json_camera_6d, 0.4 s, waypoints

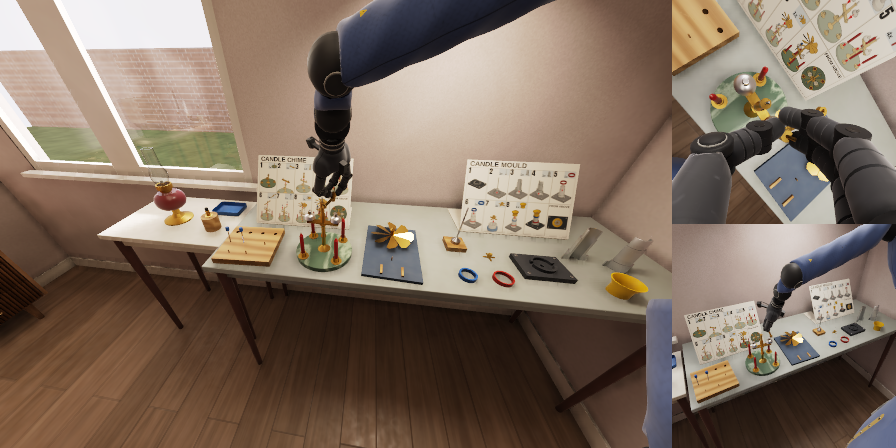R -15 -103 691, -3 47 88, 72 -60 35, 0, tips 0 -10 176, 15 3 175, -15 16 179. Base. Head -7 34. Camera 1376, 0 -82 -57
{"arm": {"position": [-0.015, -0.103, 0.691], "rotation": [-0.697, -0.641, 0.321, 0.716, -0.603, 0.351], "gripper": 0.000, "thumb": [0.000, -0.010, 0.176], "index": [0.015, 0.003, 0.175], "middle": [-0.015, 0.016, 0.179]}, "base": [0.000, 0.000, 0.000], "head": [-0.125, 0.600]}

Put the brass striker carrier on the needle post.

{"arm": {"position": [-0.051, -0.122, 0.695], "rotation": [-0.777, -0.591, 0.218, 0.624, -0.675, 0.394], "gripper": 0.000, "thumb": [0.000, -0.002, 0.172], "index": [0.015, 0.002, 0.175], "middle": [-0.015, 0.001, 0.172]}, "base": [0.000, 0.000, 0.000], "head": [-0.124, 0.600]}
